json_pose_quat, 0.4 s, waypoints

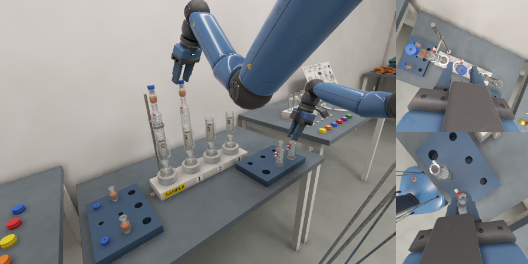R 436 -286 140, 17 29 -94, 87 -50 0, 22. L 679 122 446, 49 9 -87, 17 -99 0, 43. Camera 41 509 533, 76 -53 -39, -60 -80 -9
{"right": {"position": [0.436, -0.286, 0.140], "rotation": [0.086, -0.853, -0.493, -0.150], "gripper": 0.022}, "left": {"position": [0.679, 0.122, 0.446], "rotation": [0.022, -0.962, -0.083, -0.258], "gripper": 0.043}}

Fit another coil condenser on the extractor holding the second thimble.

{"right": {"position": [0.436, -0.285, 0.157], "rotation": [0.086, -0.854, -0.491, -0.150], "gripper": 0.012}, "left": {"position": [0.678, 0.123, 0.462]}}
